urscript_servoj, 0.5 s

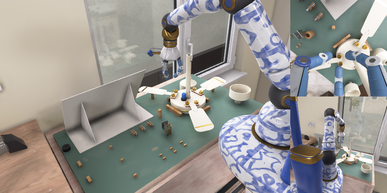R joints -30 28 -30 92 15 60 65, 549 68 265, 5 -1 -100, 37 -93 3, 33, tips 0 -24 147, 21 12 146, -21 12 146. Torso joints 570. Base. Camera -175 692 733, 72 -47 -52, -58 -81 -8
servoj([-0.5297, 0.4971, -0.5223, 1.6136, 0.2637, 1.0519, 1.1352])
rq_move(196)
set_thumb([0.000, -0.024, 0.147])
set_index([0.021, 0.012, 0.146])
set_middle([-0.021, 0.012, 0.146])
set_torso([0.570])
set_base([0.000, 0.000, 0.0000])

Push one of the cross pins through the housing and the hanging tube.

servoj([-0.5681, 0.5328, -0.4430, 1.6841, 0.2567, 0.9226, 1.0160])
set_middle([-0.021, 0.012, 0.147])
